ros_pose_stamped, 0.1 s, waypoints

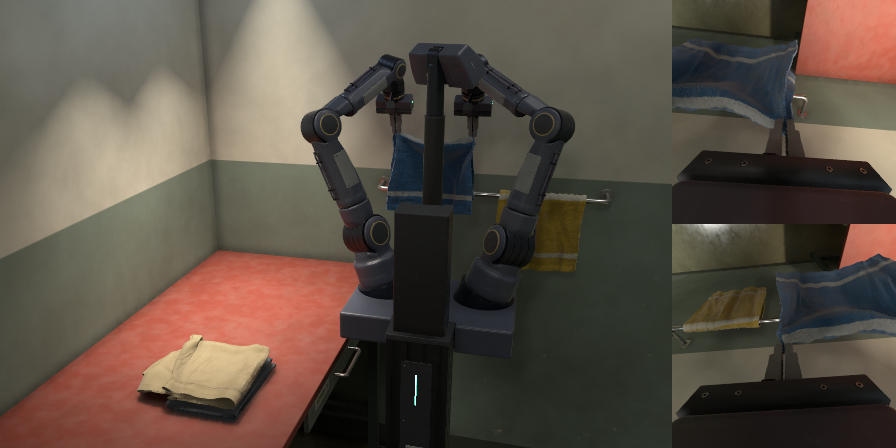R 374 -62 1386, 42 0 -91, -1 100 0, 3. L 373 180 1386, 42 0 -91, -1 100 0, 5. Base. Camera -1693 -241 1768, 91 28 -32, 29 -96 -2
right_pose: {position: {x: 0.3738, y: -0.0615, z: 1.3861}, orientation: {x: -0.002, y: 0.976, z: 0.002, w: 0.216}}
right_gripper: {position: 0.0028}
left_pose: {position: {x: 0.3733, y: 0.1797, z: 1.3862}, orientation: {x: -0.003, y: 0.976, z: 0.002, w: 0.217}}
left_gripper: {position: 0.0045}
base: {forward: 0.0000, left: 0.0000, turn_left: 0.000}

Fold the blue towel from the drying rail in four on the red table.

right_pose: {position: {x: 0.3736, y: -0.0621, z: 1.3858}, orientation: {x: -0.004, y: 0.976, z: -0.001, w: 0.219}}
right_gripper: {position: 0.0004}
left_pose: {position: {x: 0.3727, y: 0.1792, z: 1.3861}, orientation: {x: -0.003, y: 0.976, z: 0.000, w: 0.219}}
left_gripper: {position: 0.0067}
